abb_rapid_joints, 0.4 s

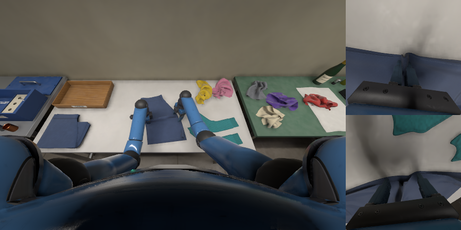R joints -15 27 63 14 -95 -102, 545 -33 18, -14 22 -97, -88 -47 2, 71. L joints -3 10 89 0 -99 -75, 501 192 17, 1 0 -100, 98 20 1, 13. Torso joints 712. Base. Head 0 60. Camera 96 0 821, 50 0 -87, 0 -100 0
T_ROB_R: MoveAbsJ [-15.1,27.1,63.0,14.4,-94.8,-102.4], vmax, fine, tool0;
T_ROB_R: g_MoveTo 70.7;
T_ROB_L: MoveAbsJ [-3.2,10.3,88.9,-0.1,-98.9,-75.2], vmax, fine, tool0;
T_ROB_L: g_MoveTo 12.8;
Set_torso [712.1];
Set_base [0.0,0.0,0.0];
Set_head [0.0,60.0];

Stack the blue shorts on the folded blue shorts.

T_ROB_R: MoveAbsJ [-15.0,27.2,62.4,14.4,-94.1,-102.6], vmax, fine, tool0;
T_ROB_R: g_MoveTo 69.8;
T_ROB_L: MoveAbsJ [-3.2,10.4,88.4,-0.1,-98.5,-75.3], vmax, fine, tool0;
T_ROB_L: g_MoveTo 6.3;
Set_base [-0.1,-0.1,0.0];
